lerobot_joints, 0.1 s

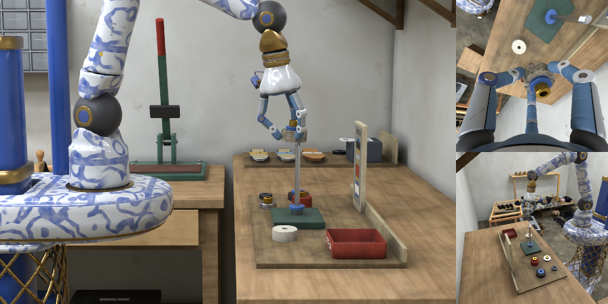R joints 27 11 14 105 1 55 -16, 494 -99 249, 17 2 -98, 98 4 17, 48, tips 0 -22 146, 34 18 147, -32 18 147. Torso joints 540. Base. Camera 338 -1628 457, 2 99 -16, 100 -2 0
{"j1.pos": 27.0, "j2.pos": 10.8, "j3.pos": 13.7, "j4.pos": 105.3, "j5.pos": 1.1, "j6.pos": 54.9, "j7.pos": -16.4, "grip.pos": 34, "thumb_x.pos": 0.0, "thumb_y.pos": -21.7, "thumb_z.pos": 145.5, "index_x.pos": 33.7, "index_y.pos": 17.9, "index_z.pos": 146.6, "middle_x.pos": -31.9, "middle_y.pos": 17.5, "middle_z.pos": 146.6, "t1.pos": 539.5, "forward.pos": 0.0, "left.pos": 0.0, "turn_left.pos": 0.0}

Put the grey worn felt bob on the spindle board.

{"j1.pos": 31.3, "j2.pos": 13.1, "j3.pos": 11.4, "j4.pos": 106.7, "j5.pos": 2.1, "j6.pos": 51.5, "j7.pos": -23.7, "grip.pos": 23, "thumb_x.pos": 0.0, "thumb_y.pos": -21.5, "thumb_z.pos": 145.2, "index_x.pos": 15.8, "index_y.pos": 14.8, "index_z.pos": 141.7, "middle_x.pos": -14.1, "middle_y.pos": 13.2, "middle_z.pos": 141.6, "t1.pos": 539.6, "forward.pos": 0.0, "left.pos": 0.1, "turn_left.pos": 0.0}
